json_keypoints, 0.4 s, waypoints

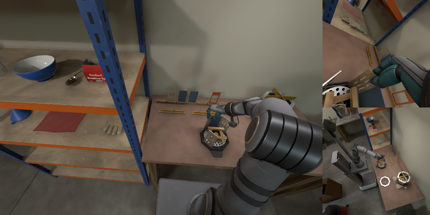R 462 -54 131, 7 9 -99, 68 73 11, 0, tips 13 32 104, 18 43 105, 3 43 105. Base. Camera 19 165 668, 68 6 -73, 9 -100 0
{"arm": {"points": [453.9, -64.8, 250.5, 455.0, -61.0, 130.1, 468.6, -46.5, 132.3], "thumb": [12.7, 32.3, 104.2], "index": [18.1, 43.0, 105.4], "middle": [3.4, 43.2, 105.3]}, "base": [0.0, 0.0, 0.000]}

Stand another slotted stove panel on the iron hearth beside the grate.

{"arm": {"points": [453.5, -63.9, 239.2, 454.6, -60.1, 118.9, 468.2, -45.6, 121.1], "thumb": [12.8, 38.8, 102.0], "index": [17.6, 39.0, 103.9], "middle": [3.7, 40.4, 104.0]}, "base": [0.0, 0.1, 0.000]}
